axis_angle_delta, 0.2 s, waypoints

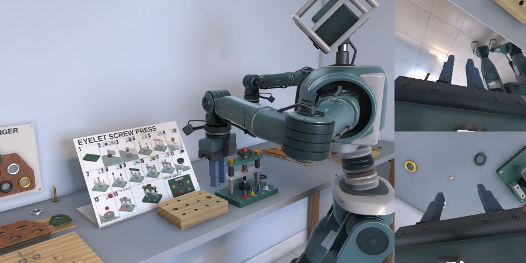R 351 -341 194, -1 -1 -100, -38 92 0, 67. L 345 321 203, 1 -1 -100, -34 -94 1, 25. Base. Camera 134 1192 540, 28 -93 -22, -96 -29 -3

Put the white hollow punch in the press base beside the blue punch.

right position: 0.0 0.0 0.0
left position: 0.2 1.0 -0.5; rotation: 0.22 -0.02 0.98 0.9
base: 0.0 0.0 0.0
